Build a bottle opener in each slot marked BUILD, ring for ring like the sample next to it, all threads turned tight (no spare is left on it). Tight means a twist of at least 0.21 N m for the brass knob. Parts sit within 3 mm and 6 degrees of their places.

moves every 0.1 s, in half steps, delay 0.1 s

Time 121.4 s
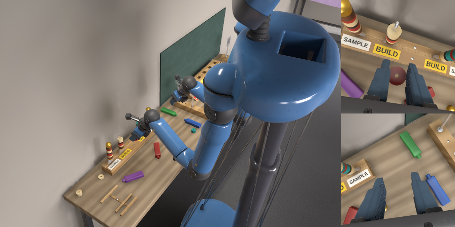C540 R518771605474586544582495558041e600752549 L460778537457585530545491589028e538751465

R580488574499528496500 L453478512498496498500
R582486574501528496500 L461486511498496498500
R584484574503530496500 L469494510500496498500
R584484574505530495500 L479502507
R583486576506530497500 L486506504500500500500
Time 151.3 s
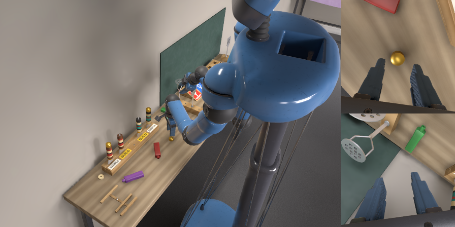C540 R528764628461579547485545412041e597752545 L511809578500600500470500595042e534738502

R558496555471588540500
R558500555473586542500
R558502555476586546500
R556506555478588549500
R553510553480586551500
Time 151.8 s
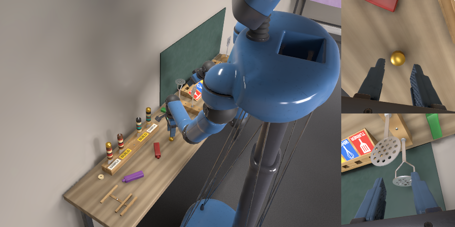C540 R543763642470579553417506444041e593752547 L511810578500600500470500596042e534738502

R553514551483584553500
R553516551485582556500
R551518554487582558500
R551518554487580558500
R552520556488580560500
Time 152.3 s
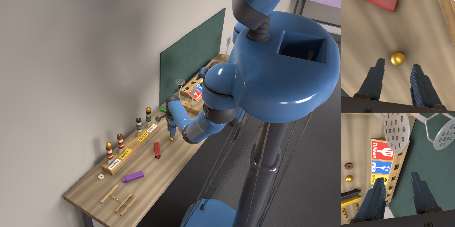C540 R559768658477574563419450529041e590752549 L511810578500600500470500596042e534738502

R554520557488580562500
R556522559490578564500
R561524563490578562500
R565526568486580562500
R568530572486580562500
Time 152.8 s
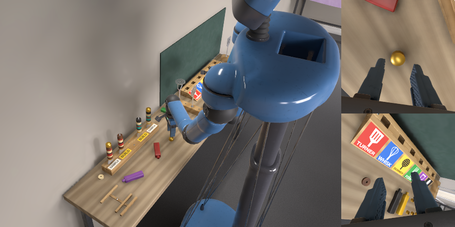C540 R573774673483570570489428569041e589753555 L511810578500600500470500596042e534738502

R568540570484578561500
R563550562480576559500
R553560552475574558500
R541568539475572554500
R532568526474564546500
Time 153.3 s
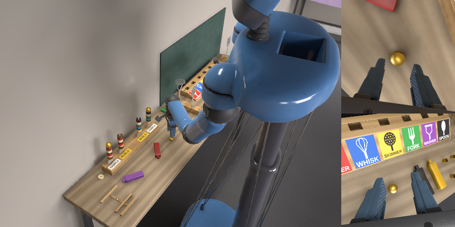C540 R591787692492576565574461554041e590750574 L511810578500600500470500596042e534738502

R523564519475552540500
R516558512480538529500
R511550507484526516500
R504536503491514509500
R500522502495506505500
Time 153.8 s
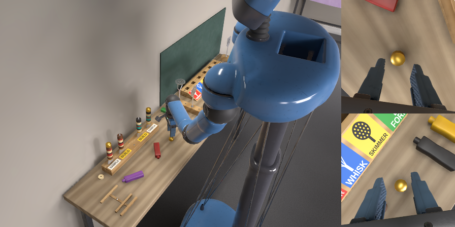C540 R597804697492586551598497519041e593746588 L511810578500600500470500596042e534738502

R500512498
hold
hold
hold
hold
R498516502 L502516502
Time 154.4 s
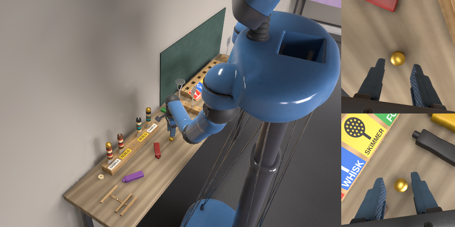C540 R597807697492587549599500516041e593746589 L511810578500600500470500596042e534738502

R499534504 L504532501
R499544504 L504540501
R499546504 L502540502
R500540502 L502536500
R500530500 L500530500
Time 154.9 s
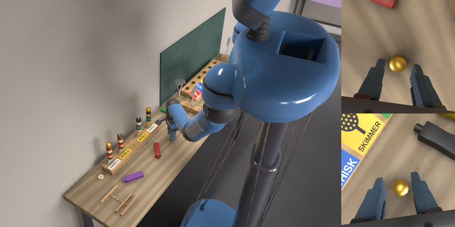C540 R597816698492587549599500516041e593744592 L512818578500600500470500596042e534736505

R500516498 L500516500
R500504498
hold
R502498500500500500460 L500500498500500500460
L500500500500500500460
R500500500 L500500500500500500460
